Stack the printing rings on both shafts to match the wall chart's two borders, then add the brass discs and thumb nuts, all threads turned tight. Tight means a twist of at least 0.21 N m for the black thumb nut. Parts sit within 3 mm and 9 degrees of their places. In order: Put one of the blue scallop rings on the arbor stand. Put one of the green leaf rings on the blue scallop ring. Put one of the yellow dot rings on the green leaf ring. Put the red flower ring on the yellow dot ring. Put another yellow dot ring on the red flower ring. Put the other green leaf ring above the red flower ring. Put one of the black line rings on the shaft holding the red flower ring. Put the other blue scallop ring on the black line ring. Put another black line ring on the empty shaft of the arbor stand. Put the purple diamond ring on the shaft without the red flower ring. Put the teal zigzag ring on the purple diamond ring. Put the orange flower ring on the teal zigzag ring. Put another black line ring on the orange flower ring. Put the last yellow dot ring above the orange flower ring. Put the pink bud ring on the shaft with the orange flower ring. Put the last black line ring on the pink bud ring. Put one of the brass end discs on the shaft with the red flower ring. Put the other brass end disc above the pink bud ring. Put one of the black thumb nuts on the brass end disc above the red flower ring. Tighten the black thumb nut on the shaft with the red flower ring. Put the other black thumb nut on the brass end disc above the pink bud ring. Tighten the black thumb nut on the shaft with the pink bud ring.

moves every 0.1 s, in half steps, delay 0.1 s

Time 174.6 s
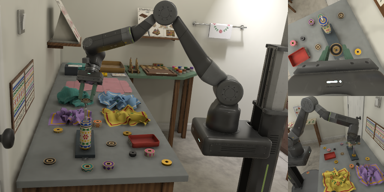C516 R442601559493584446401500514043e523500571

hold
R502512499
R504526499
R504534499
R502534499
R502534499500502500500
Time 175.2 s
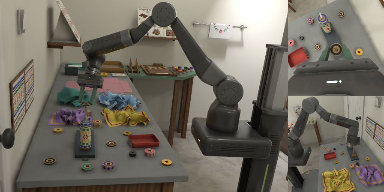C516 R442606559493584446401500514043e521502571

R502534499
R502546499
R502562499
R502570499
R502570499
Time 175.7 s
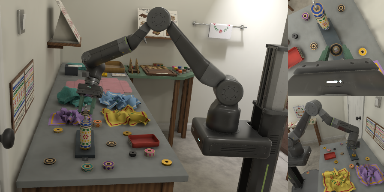C516 R442619559492584446401500515043e516508572

R502566499
R502558499
R502542499
R502526499
hold
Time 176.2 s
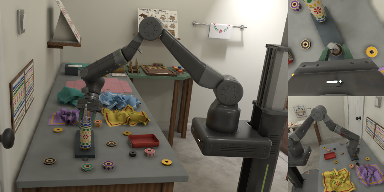C516 R442636559492584446401500515043e509518573

R502502499
hold
hold
R502498499500500500519
hold
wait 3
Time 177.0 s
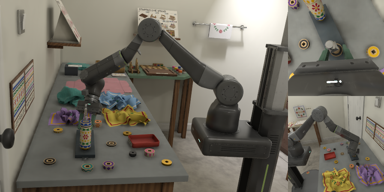C516 R442637559492584446401500515048e508519573

hold
hold
hold
R503474501
R503448503
R504424505
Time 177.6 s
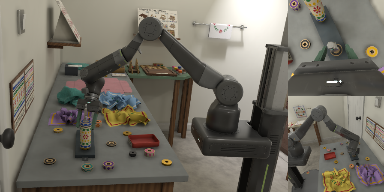C516 R442633560492584446401500515062e509518573

R502408506
R502398506
R505398503
R513404487
R523418467
